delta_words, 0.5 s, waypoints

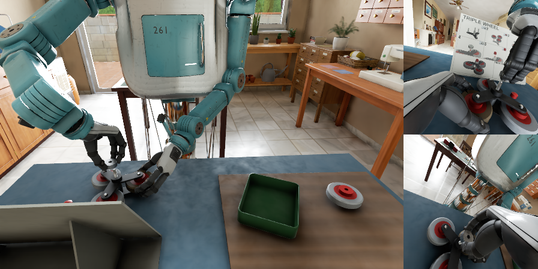R -240 327 455, 0 100 0, 43 0 90, 23, tips 14 29 124, 23 66 125, 6 66 126. L -175 409 475, -80 57 -21, -25 0 97, 73, tips 15 1 125, 24 -86 126, 6 -88 125. Base. Camera 437, 0 48 88, 100 1 0

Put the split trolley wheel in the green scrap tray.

R left 66 up 4 away 14 cw 18 close 15t501513497i499493498m500491497 L right 0 tipaway 0 close 15t501473500i499513499m500513498 B500501500
